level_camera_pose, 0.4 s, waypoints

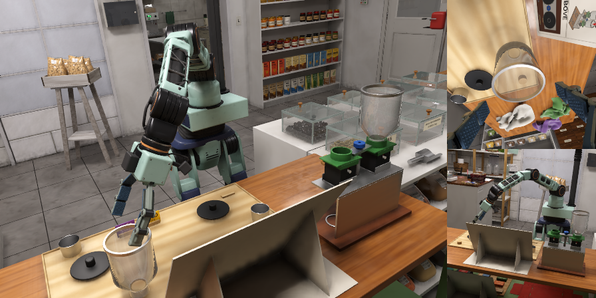R -251 449 627, -43 86 -26, 52 0 -86, 125. Base. Camera 647, -3 41 91, 100 8 0
R437612407457586474552500414125 B500500500

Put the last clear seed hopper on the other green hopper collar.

R437621406457586474552500414125
